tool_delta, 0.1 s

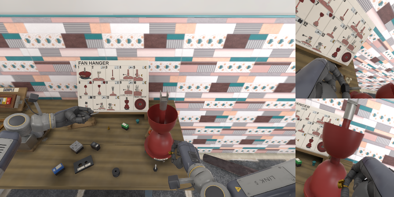R 98 494 307, -35 81 48, 15 -46 88, 0, tips 17 39 105, 19 51 107, 6 45 63, -10 43 56, -22 42 51. L -237 400 419, 98 16 -7, -3 -26 -96, 5, tips 17 -32 107, 18 -60 108, 6 -45 63, -10 -43 56, -22 -42 51. Base. Head 0 36. Camera 1379, 0 59 81, 100 0 0

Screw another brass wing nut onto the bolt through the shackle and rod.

R485540471495514500500t502514492i503487491m500500500r500500500l500500500 L521506548501493496495t502485493i504518488m500500500r500500500l500500500 B500500500
